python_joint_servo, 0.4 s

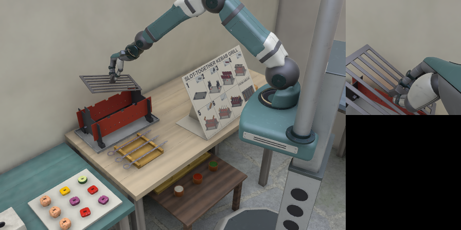R joints -3 41 89 5 32, 751 68 268, 17 33 -93, 93 -37 4, 6, tips 14 34 124, 22 54 125, 4 55 125. Torso joints 718. Base. Camera -146 1130 1042, 40 -70 -59, -88 -48 -2
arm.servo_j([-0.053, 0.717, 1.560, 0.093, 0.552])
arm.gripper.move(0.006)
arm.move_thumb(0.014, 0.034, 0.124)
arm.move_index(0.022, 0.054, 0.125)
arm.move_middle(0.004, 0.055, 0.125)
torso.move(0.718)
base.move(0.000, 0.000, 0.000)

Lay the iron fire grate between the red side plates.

arm.servo_j([-0.057, 0.746, 1.560, 0.057, 0.544])
arm.gripper.move(0.000)
arm.move_thumb(0.018, 0.054, 0.117)
arm.move_index(0.020, 0.039, 0.119)
arm.move_middle(0.005, 0.046, 0.121)
